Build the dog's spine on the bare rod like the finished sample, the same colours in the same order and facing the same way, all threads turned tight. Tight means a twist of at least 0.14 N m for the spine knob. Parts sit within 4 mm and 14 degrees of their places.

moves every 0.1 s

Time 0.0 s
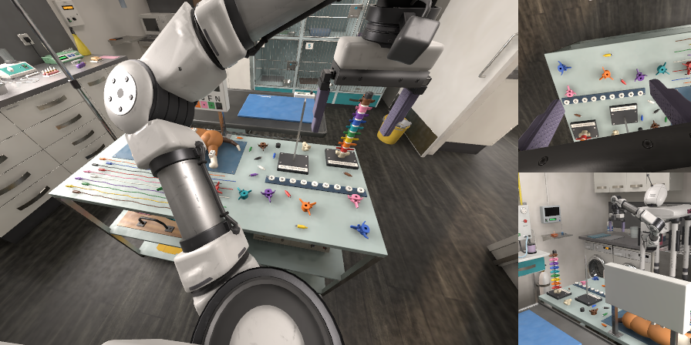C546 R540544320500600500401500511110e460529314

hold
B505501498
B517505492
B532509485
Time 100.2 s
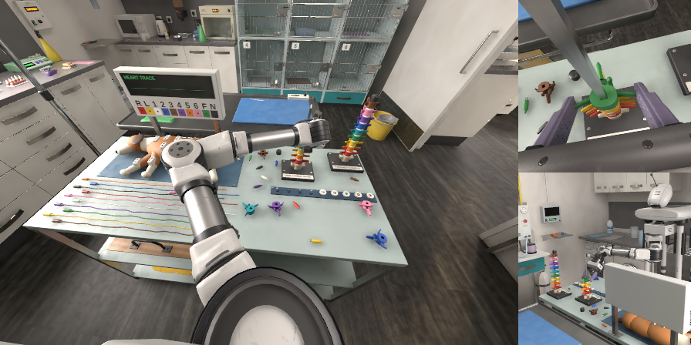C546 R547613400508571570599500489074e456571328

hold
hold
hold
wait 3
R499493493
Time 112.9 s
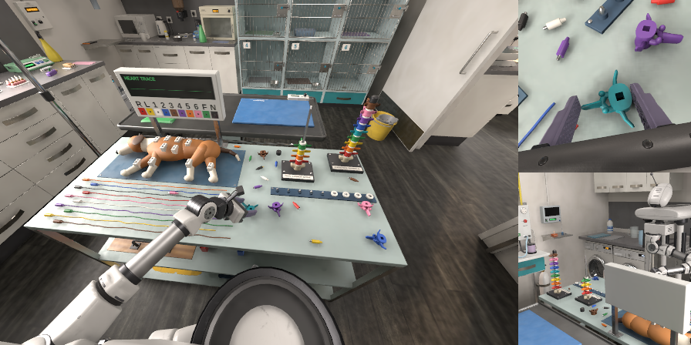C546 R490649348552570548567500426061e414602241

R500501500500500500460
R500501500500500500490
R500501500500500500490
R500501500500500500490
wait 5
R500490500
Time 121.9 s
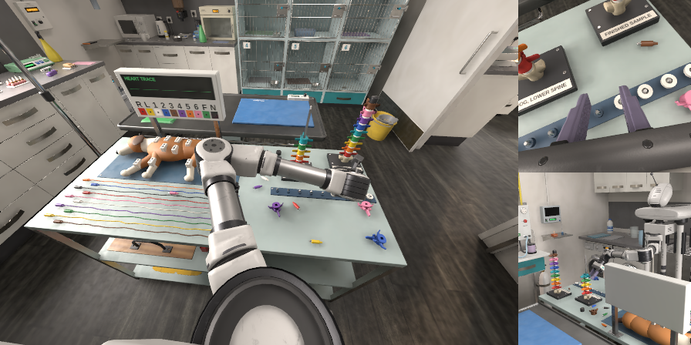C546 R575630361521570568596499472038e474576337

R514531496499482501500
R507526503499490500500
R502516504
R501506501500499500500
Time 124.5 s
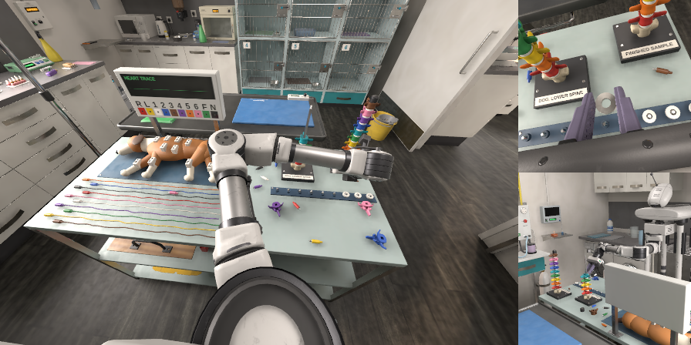C546 R573613370507571570599500490026e480570338

R481449518
R480449519e480475490
R480450519e481475489
R480450519
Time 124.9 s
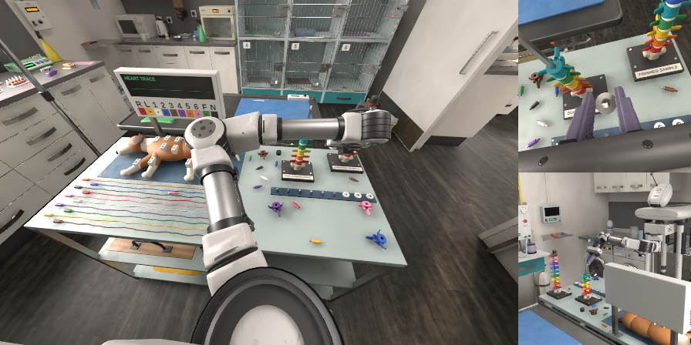C546 R565592377507571570599500490026e471560334

R479450519
R479450520
R478452522
R477457526
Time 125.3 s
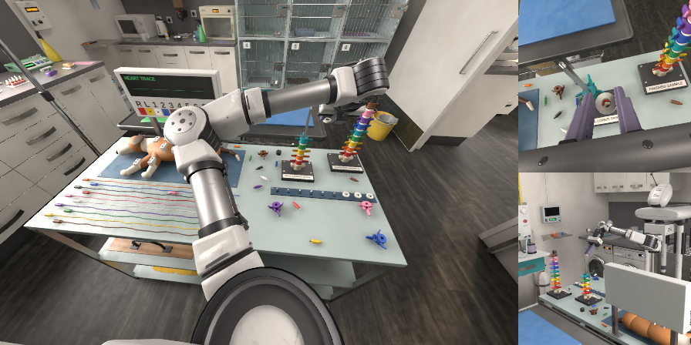C546 R556571386507571570599500490026e466552329

R477469531
R477482534
R482495531
R487503525
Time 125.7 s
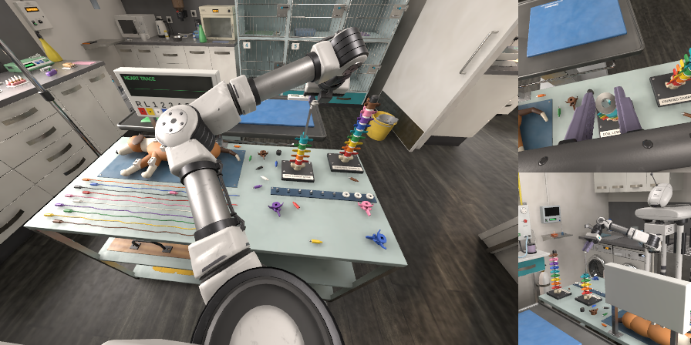C546 R548565399507571570599500490026e463551327

R493504514
hold
hold
hold
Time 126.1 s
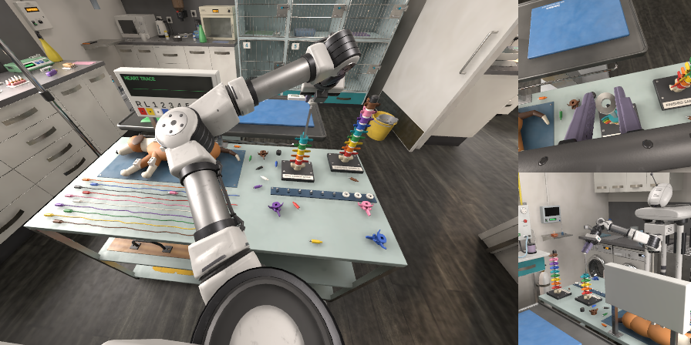C546 R547565402507571570599500490026e462552328

R500502500
R500504500
R500507500
R500511500
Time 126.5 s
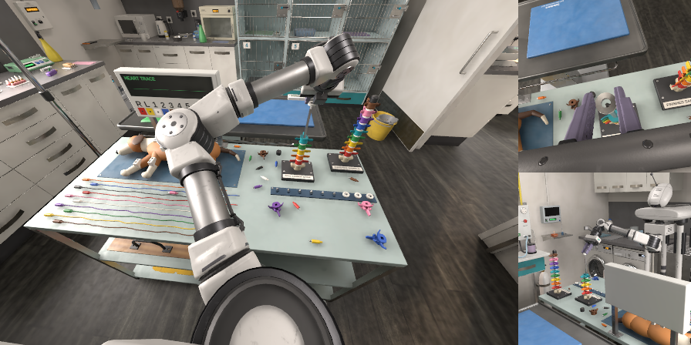C546 R547567402507571570599500490026e462553328

R500517500
R500525500
R500536500
R500546501
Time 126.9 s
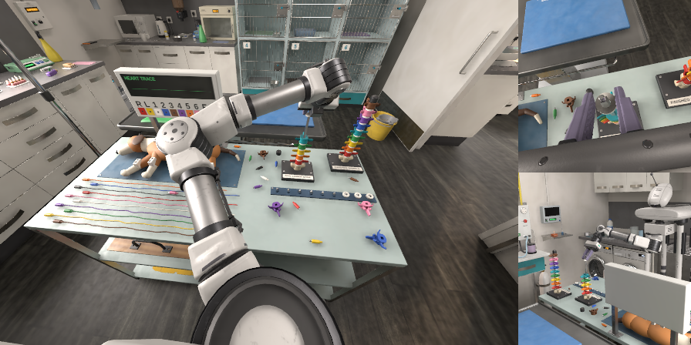C546 R547580402507571571599500490026e460557328

R500551501
R499548500
R499537500
R500525500
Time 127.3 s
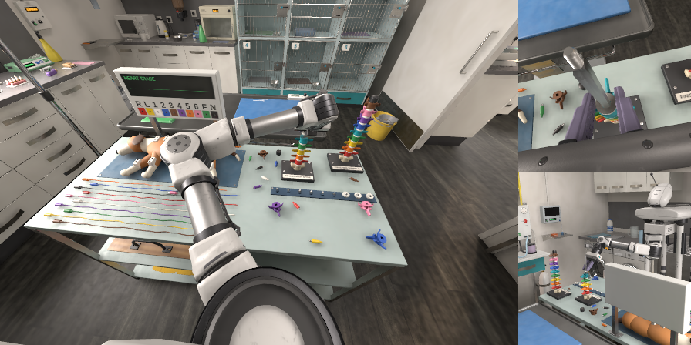C546 R546598402507571570599500490026e458567329

R500515500
R500509500
R500504500
hold
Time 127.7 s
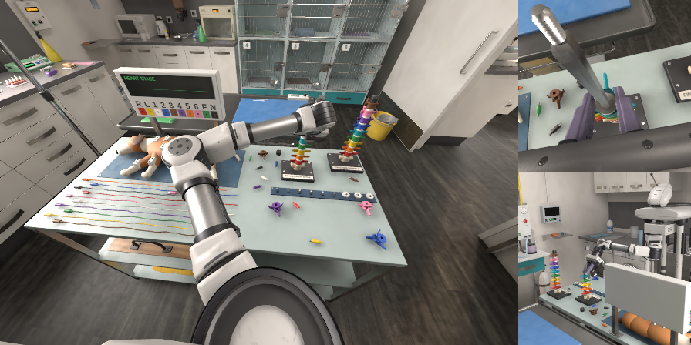C546 R546601402507571570599500490026e457569329

R500500500
hold
R500500500500500500514
hold
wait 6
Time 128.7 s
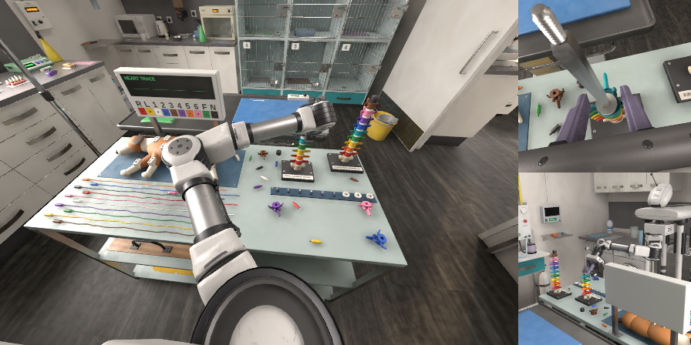C546 R546601402507571570599500490040e457569329

R499493493
R499485484
R501480473
R506482464
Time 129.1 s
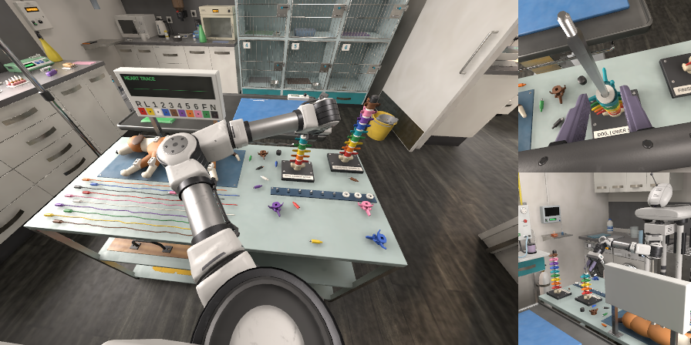C546 R547596396507571570599500490040e456566328

R513491457500501500500
R520501453500501500539
R524511453
R527517454500501500500
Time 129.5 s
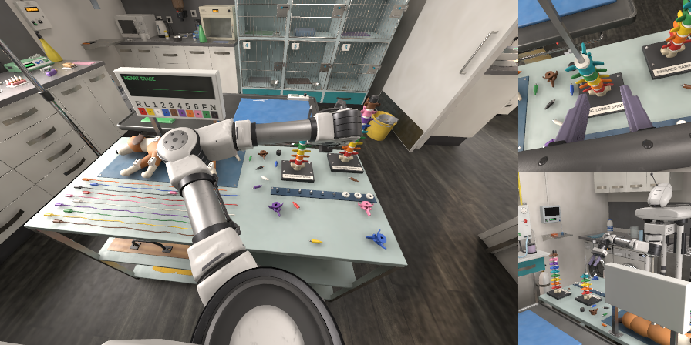C546 R554595377508570571599500489048e459564329

R529521456
R529523457499501501500
R529524458499501501500
R529523457500501500500e539498513
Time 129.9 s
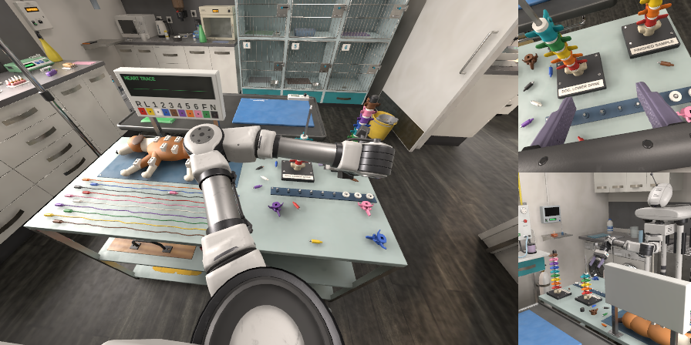C546 R566604358509571570599500487079e471565335

R529523457500501500500e543486510
R529523457500501500500e549476506
R529523458e551486506
R529523458499501500500e555491503
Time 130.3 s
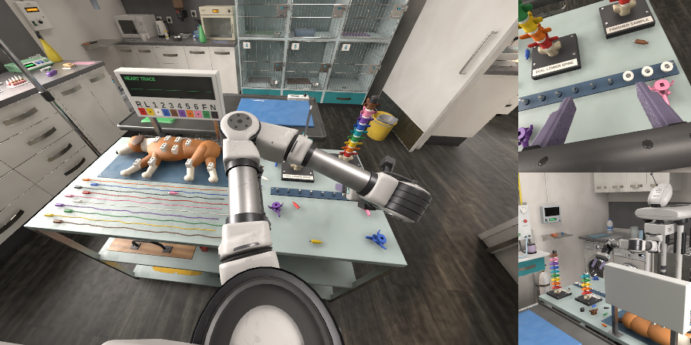C546 R578614340510570571599500486079e491559338

R530524458499502500500e557493500
R529524458e559497497
R529526458500501500500e563499492
R529529461e561506490
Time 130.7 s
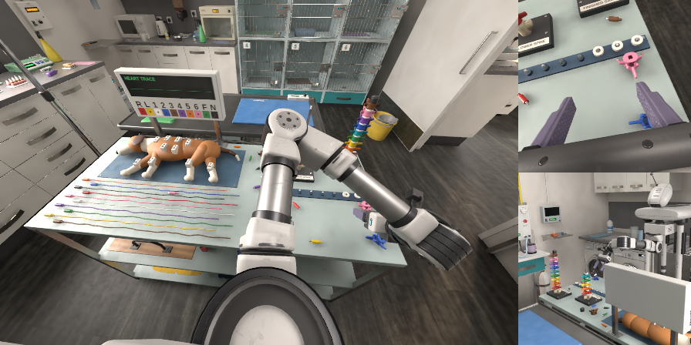C546 R590625322511570570599500484079e517557337

R527532468500501500500e552513490
R522534477e544508487
R515531489e529503490
R509525499
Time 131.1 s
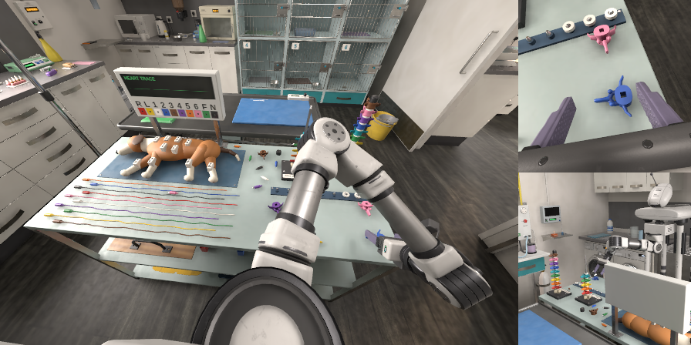C546 R599638312512570570599500483079e536560331

R503515502499501500500
hold
hold
hold
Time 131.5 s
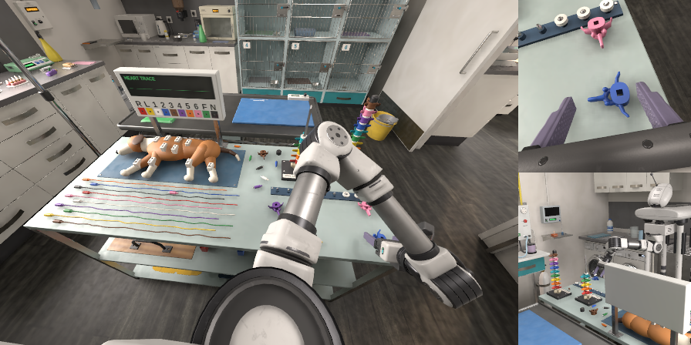C546 R600642312512571570598500483079e537562332

R502508504500503500500
R503516508500505500500
R503518509500504500500
R502514507500503500460
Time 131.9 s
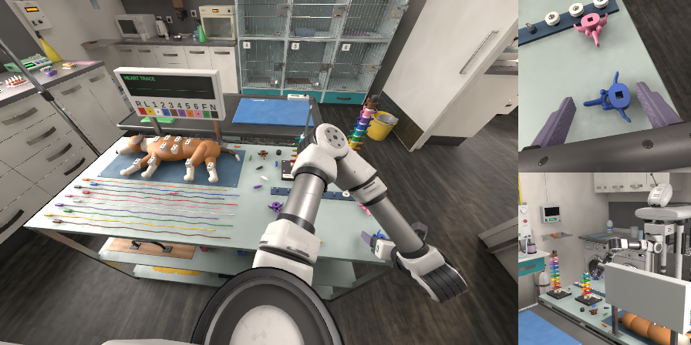C546 R601647315515571569598500478079e535564332

R501508504500501500460
R500504501500500500460
hold
hold
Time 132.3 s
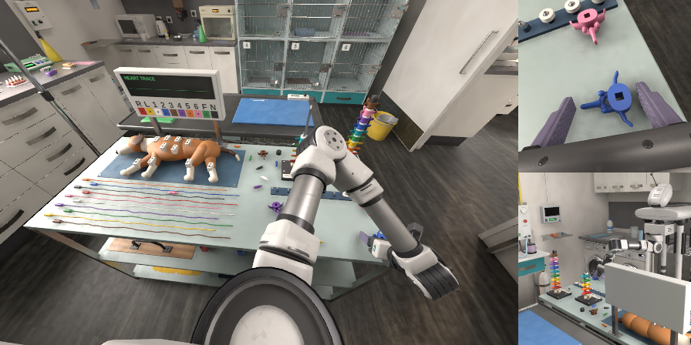C546 R601649316516571569597500477079e535565333

hold
hold
R500500500500500500460
R500500500500500500490
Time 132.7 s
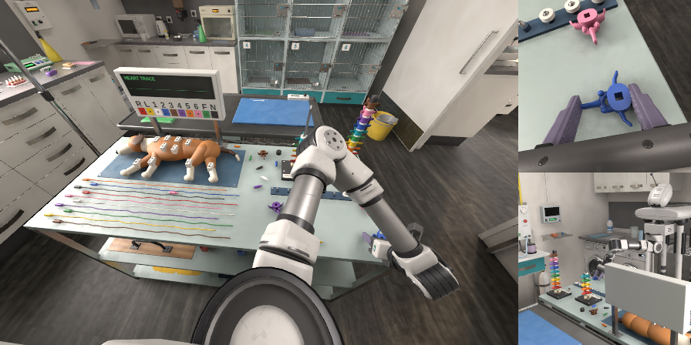C546 R601649316516571569597500477060e535565333

R500500500500500500490
R500500500500500500490
hold
R500498500
R500490500
R500480501500501500500
R497467504500503500500
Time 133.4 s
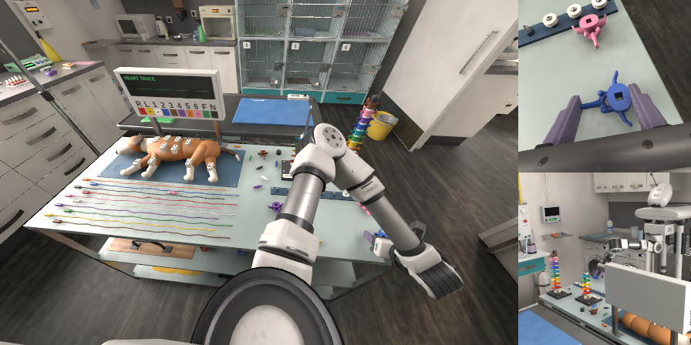C546 R601645316516571569597500477060e534563333

R493458509500506500500
R488455515500510500500
R483456520500513500500e437479509
R480459525500516500500e422498511
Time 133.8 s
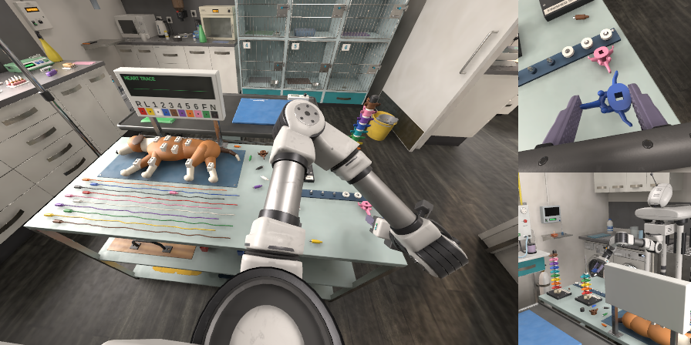C546 R597627321525571566593500464060e516551335

R478463528500518500500e416499504
R477466529500519499500e414503496
R477467528500519499500e418508489
R478469529500519500500e424505482
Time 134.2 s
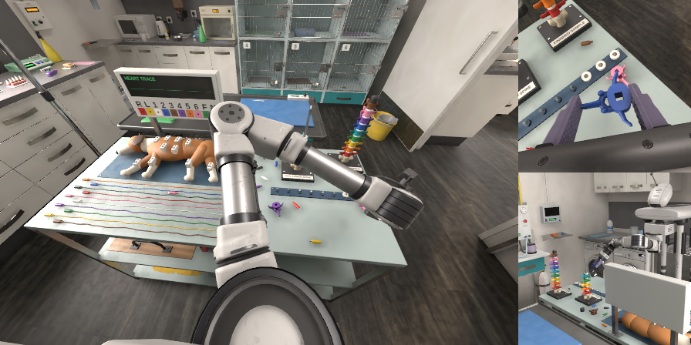C546 R587612333542571557580500440060e480553334

R478471529500519500500
R477471528500519500500
R477470528500519500500
R478470528500519500500
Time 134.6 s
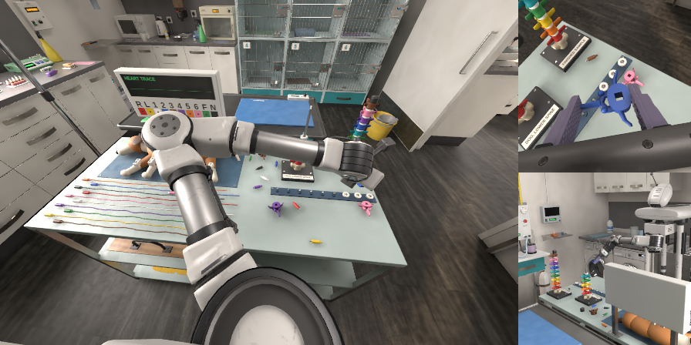C546 R578600345556571543561500421060e454552323

R478470528500519499500
R477470528500520499500
R477470528500520500500
R478470527500520500500
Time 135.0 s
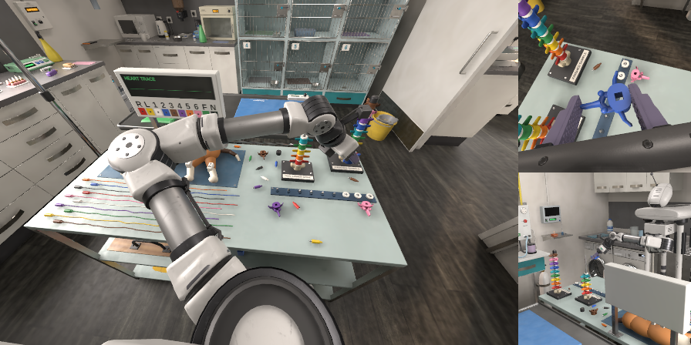C546 R568587357566570526537500407060e443558317

R478470527500519500500
R477471528500519500500
R477471530501519500500
R478472534501519500500
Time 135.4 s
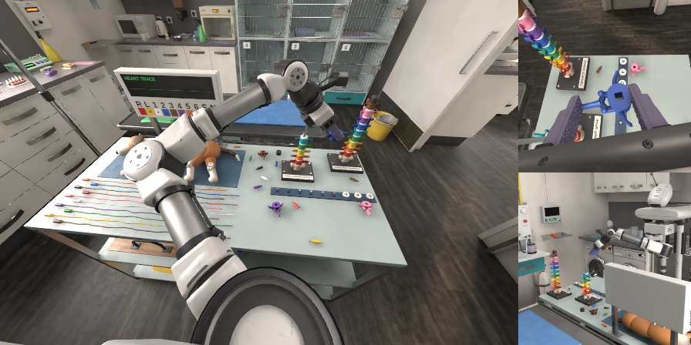C546 R558574370571570507511500401060e445566320

R479474538501518500500
R481479540500515500500
R485485540500511501500
R491492535501507501500
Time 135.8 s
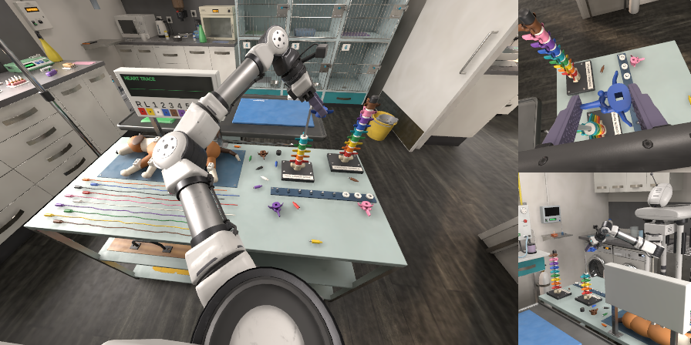C546 R550565386571570491489499401060e457565328

R495498527
R498501515
hold
hold
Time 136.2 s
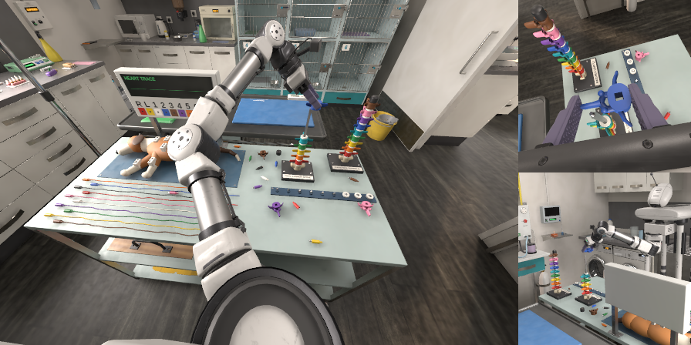C546 R549565393570571490486500401060e463563331

R500500500500500500500
hold
R500500503
R499500515500498500500
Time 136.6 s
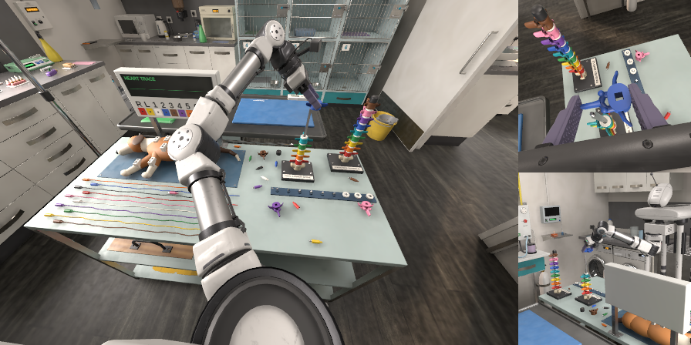C546 R549565393570571490486500401060e463563331

R498501528500496500500
R499502527500495500500
R499503519
R499505509
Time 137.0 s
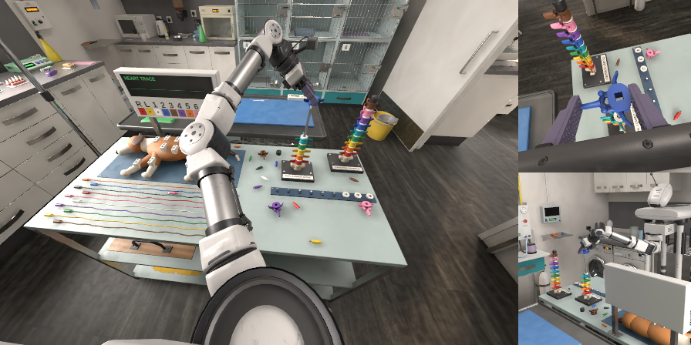C546 R548566403570571493491500400060e469561333

R499508503
R500511501
R500512500
R500515500
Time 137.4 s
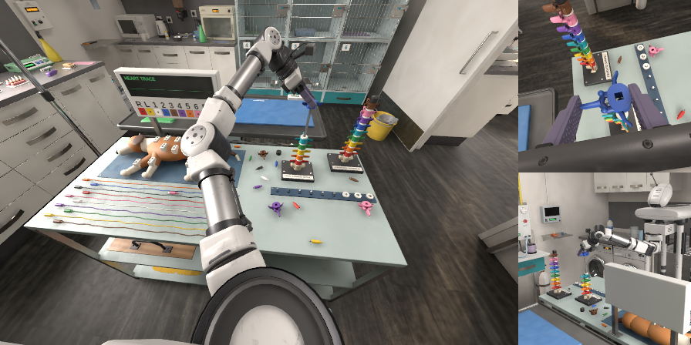C546 R548570404570571494491500400060e469564333

R500520500
R500531500
R500540500
R500545501
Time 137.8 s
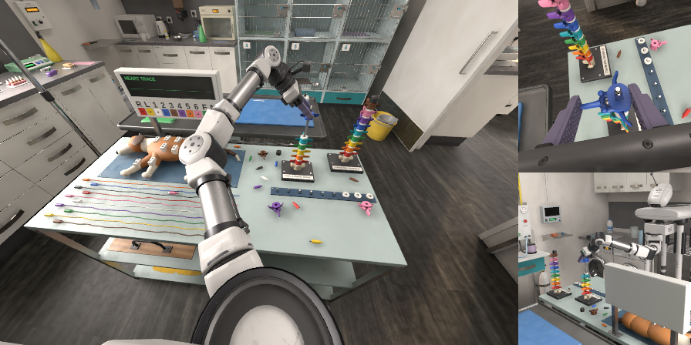C546 R548582404570571494491500400060e465571333

R500544501500499500500
R500535501
R500524500
R500515500
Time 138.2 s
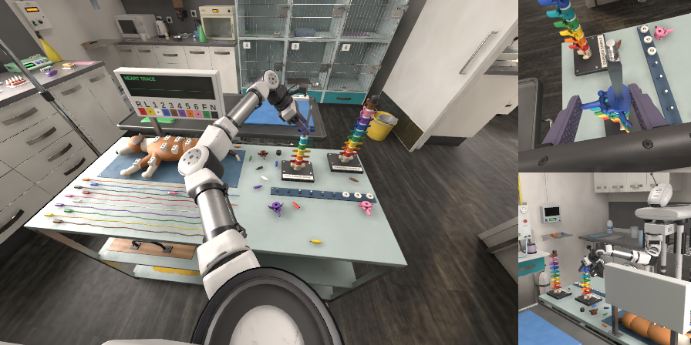C546 R548597404571571494492500400060e462580332

R500509500
R500504501
hold
hold
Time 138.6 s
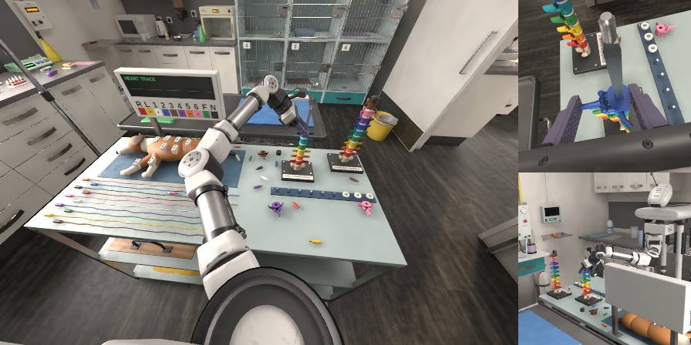C546 R548599404570571494492500400060e462581332

R500500500500500500518
hold
hold
hold
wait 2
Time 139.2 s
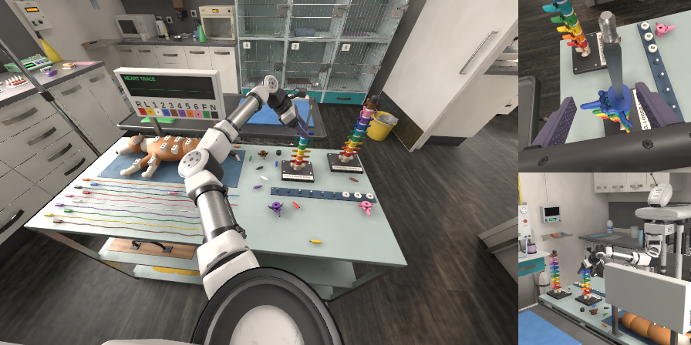C546 R548599404571571494492500400078e462581332

hold
hold
R493493501
R485485501
R481480497500497500500
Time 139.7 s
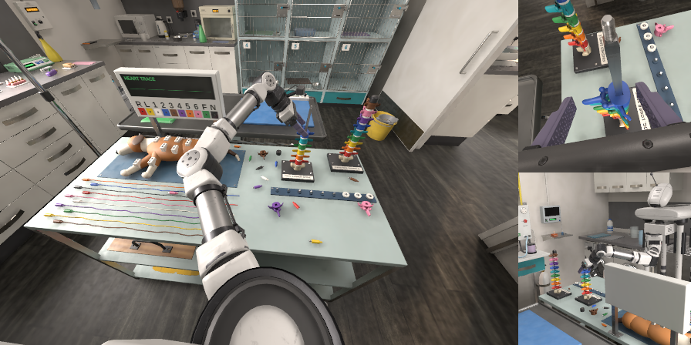C546 R545596404571571494492500400078e461580331

R481479490500494501500
R486483482500490501500
R494489475500487501460
R502497470500484501500
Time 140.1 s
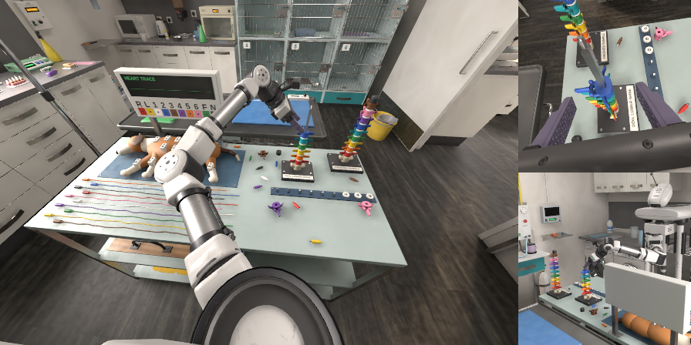C546 R540589397570571504505500400078e450577325

R507502468499482502500
R511507468499481502500
R514511469499481501500
R517515471499481501500
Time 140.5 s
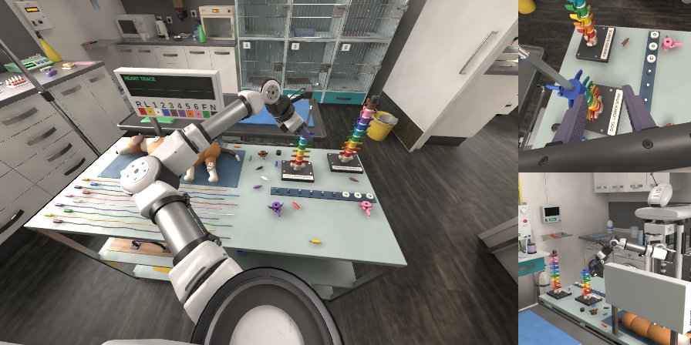C546 R544592384565573522532500405038e438573315

R520519473499481501500
R523524478500481501500
R525529482500481500500
R528534487499480500500e517491515
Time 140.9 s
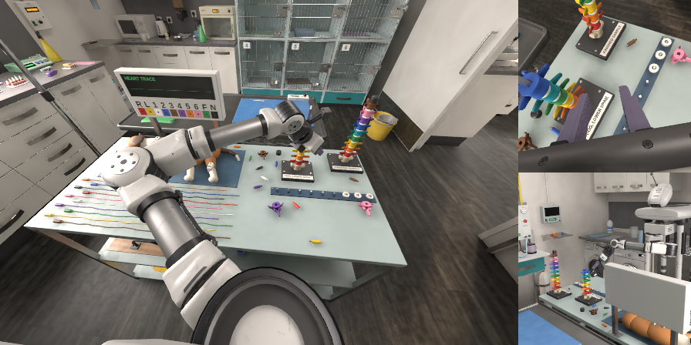C546 R553601375556574539556501417038e438565314

R532538491500480499500
R534539494500480499500
R534536495501480499500
R532531492501480500500
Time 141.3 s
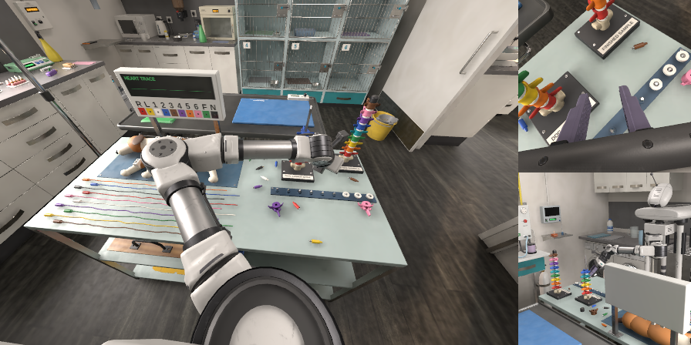C546 R567617371543573553577500437038e452567325

R531526489501480500500
R529521486501481499500
R528518484501481499500
R527517483501480500500
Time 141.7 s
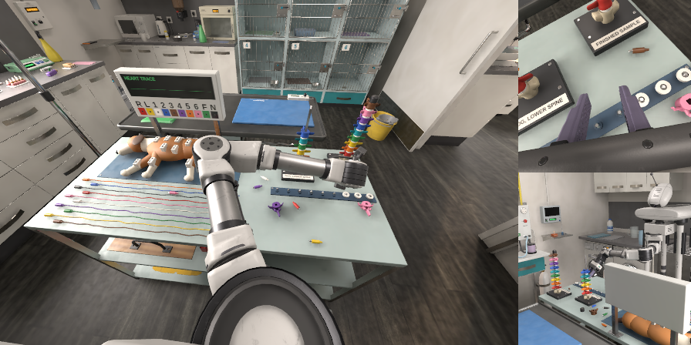C546 R580627365528572564592500460038e473574336

R526517483502481500500
R523520485502483500500
R519522489501485500500
R513523497500490500500
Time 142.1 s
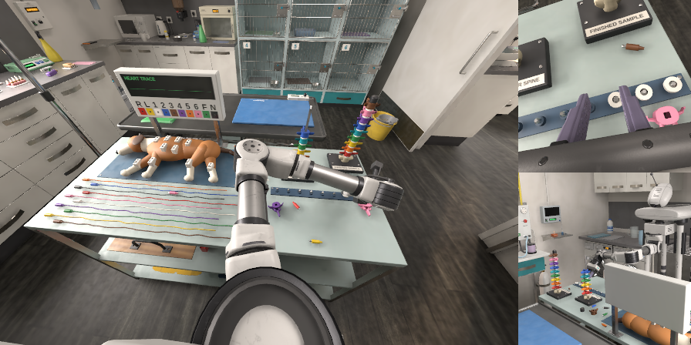C546 R589635359511571570599500485038e496581340

R508521502500495500500
R503513503500498500500
hold
hold
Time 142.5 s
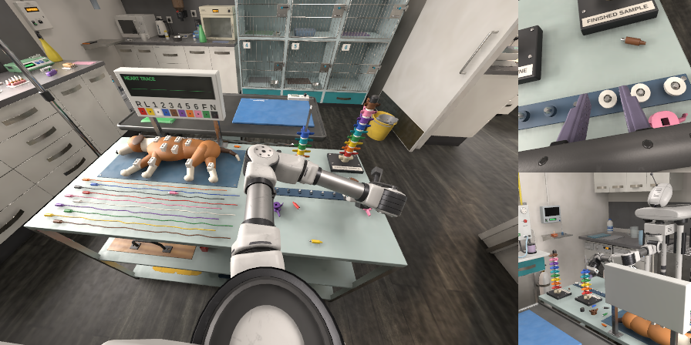C546 R591641360507571570599500490038e500584340

hold
R500507504
R500514506
R500515507
